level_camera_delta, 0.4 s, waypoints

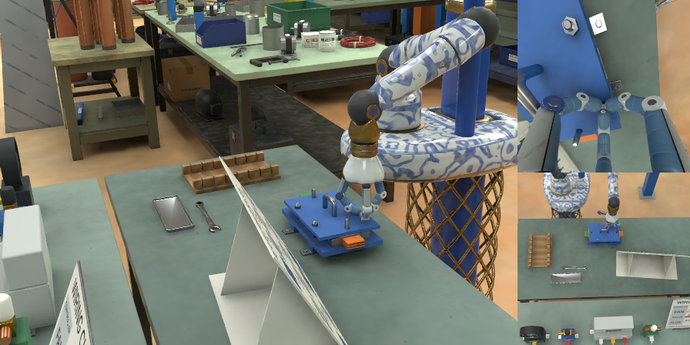R 203 643 1308, -1 100 -1, 87 0 -48, 8, tips 0 -12 132, 10 6 132, -10 6 132. Base. Camera 703, -2 37 93, 100 5 0

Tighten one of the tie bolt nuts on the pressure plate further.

R501500501499521499492t500515489i481489482m519488482
